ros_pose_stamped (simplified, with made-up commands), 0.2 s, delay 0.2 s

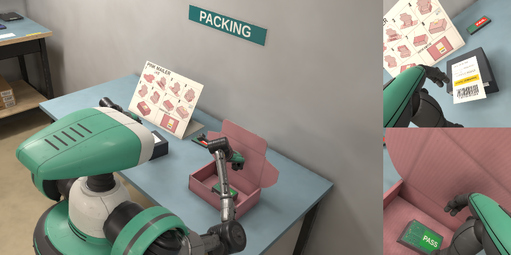R 611 -8 985, 2 0 -100, 100 0 2, 72, tips 15 3 124, 24 90 125, 6 90 125, -10 41 64, -21 39 58. L 499 472 974, 5 -1 -100, -99 -15 -5, 80, tips 15 1 124, 24 -94 125, 6 -95 125, -10 -40 66, -22 -39 60. Base. Camera -340 -645 1911, 63 56 -54, 70 -72 6
right_pose: {position: {x: 0.6110, y: -0.0076, z: 0.9847}, orientation: {x: 0.706, y: 0.708, z: 0.009, w: 0.007}}
right_gripper: {position: 0.0724}
right_thumb: {thumb_x: 0.0149, thumb_y: 0.0028, thumb_z: 0.1243}
right_index: {index_x: 0.0237, index_y: 0.0900, index_z: 0.1254}
right_middle: {middle_x: 0.0062, middle_y: 0.0903, middle_z: 0.1250}
right_ring: {ring_x: -0.0101, ring_y: 0.0411, ring_z: 0.0637}
right_little: {little_x: -0.0213, little_y: 0.0391, little_z: 0.0583}
left_pose: {position: {x: 0.4990, y: 0.4719, z: 0.9737}, orientation: {x: -0.759, y: 0.650, z: -0.025, w: 0.012}}
left_gripper: {position: 0.0800}
left_thumb: {thumb_x: 0.0152, thumb_y: 0.0009, thumb_z: 0.1242}
left_index: {index_x: 0.0238, index_y: -0.0938, index_z: 0.1253}
left_middle: {middle_x: 0.0063, middle_y: -0.0945, middle_z: 0.1254}
left_ring: {ring_x: -0.0100, ring_y: -0.0399, ring_z: 0.0661}
left_little: {little_x: -0.0216, little_y: -0.0387, little_z: 0.0600}
base: {forward: 0.0000, left: 0.0000, turn_left: 0.000}

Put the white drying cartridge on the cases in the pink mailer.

right_pose: {position: {x: 0.6111, y: -0.0075, z: 0.9845}, orientation: {x: 0.706, y: 0.708, z: 0.009, w: 0.007}}
right_gripper: {position: 0.0722}
right_thumb: {thumb_x: 0.0151, thumb_y: 0.0026, thumb_z: 0.1244}
right_index: {index_x: 0.0237, index_y: 0.0902, index_z: 0.1254}
right_middle: {middle_x: 0.0062, middle_y: 0.0911, middle_z: 0.1259}
right_ring: {ring_x: -0.0101, ring_y: 0.0401, ring_z: 0.0658}
right_little: {little_x: -0.0213, little_y: 0.0391, little_z: 0.0593}
left_pose: {position: {x: 0.4813, y: 0.5716, z: 0.9652}, orientation: {x: -0.801, y: 0.598, z: -0.017, w: 0.008}}
left_gripper: {position: 0.0796}
left_thumb: {thumb_x: 0.0152, thumb_y: 0.0003, thumb_z: 0.1243}
left_index: {index_x: 0.0238, index_y: -0.0940, index_z: 0.1253}
left_middle: {middle_x: 0.0062, middle_y: -0.0948, middle_z: 0.1254}
left_ring: {ring_x: -0.0100, ring_y: -0.0398, ring_z: 0.0660}
left_little: {little_x: -0.0214, little_y: -0.0386, little_z: 0.0601}
